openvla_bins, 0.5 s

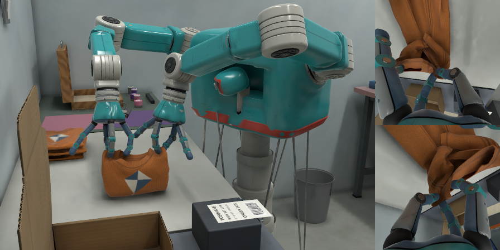R -194 69 1031, 5 100 -5, 35 -6 -93, 1, tips 0 -4 122, 40 0 123, 0 10 122, -90 0 113. L -68 63 1060, -24 97 9, 59 7 81, 1, tips 0 5 122, 96 0 108, 0 -9 123, -92 0 112. Base. Camera 484, 0 -96 -28

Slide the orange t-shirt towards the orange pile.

126 123 135 125 131 129 0 128 128 128 128 128 128 128 128 128 128 128 128 127 122 134 130 128 128 0 128 128 128 128 128 128 128 128 128 128 128 128 128 128 128
